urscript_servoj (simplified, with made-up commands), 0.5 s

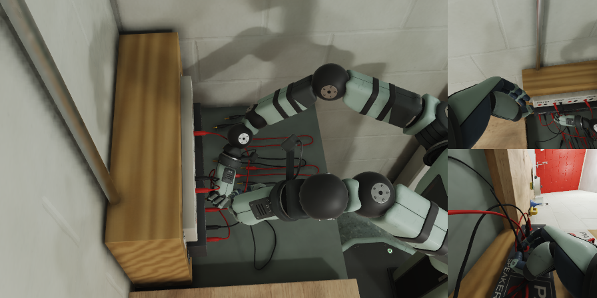R joints 110 22 10 69 -41 -20 -98, 648 -157 145, 56 16 -81, -3 98 18, 2, tips 16 28 90, 15 49 91, 5 36 56, -8 35 49. L joints 154 -1 33 49 30 -63 29, 585 26 587, 4 -61 -79, -92 -33 20, 9, tips 13 -29 105, 18 -50 105, 3 -50 105, -10 -51 102. Torso joints 751. Base. Camera 639 380 1363, -2 -50 -87, -100 6 -1
right: servoj([1.9139, 0.3845, 0.1830, 1.2013, -0.7200, -0.3504, -1.7146])
right: rq_move(249)
right: set_thumb([0.016, 0.028, 0.090])
right: set_index([0.015, 0.049, 0.091])
right: set_middle([0.005, 0.036, 0.056])
right: set_ring([-0.008, 0.035, 0.049])
left: servoj([2.6813, -0.0177, 0.5818, 0.8559, 0.5235, -1.0909, 0.5078])
left: rq_move(228)
left: set_thumb([0.013, -0.029, 0.105])
left: set_index([0.018, -0.050, 0.105])
left: set_middle([0.003, -0.050, 0.105])
left: set_ring([-0.010, -0.051, 0.102])
set_torso([0.751])
set_base([0.000, 0.000, 0.0000])

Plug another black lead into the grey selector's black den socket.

right: servoj([1.9128, 0.3841, 0.1841, 1.1967, -0.7193, -0.3511, -1.7132])
right: rq_move(218)
right: set_thumb([0.015, 0.023, 0.091])
right: set_index([0.014, 0.057, 0.092])
right: set_middle([0.005, 0.037, 0.063])
right: set_ring([-0.008, 0.033, 0.056])
left: servoj([2.6832, -0.0164, 0.5826, 0.8584, 0.5242, -1.0901, 0.5076])
left: rq_move(227)
left: set_thumb([0.013, -0.028, 0.105])
left: set_index([0.018, -0.051, 0.106])
left: set_middle([0.004, -0.050, 0.105])
set_base([0.000, 0.000, 0.0001])
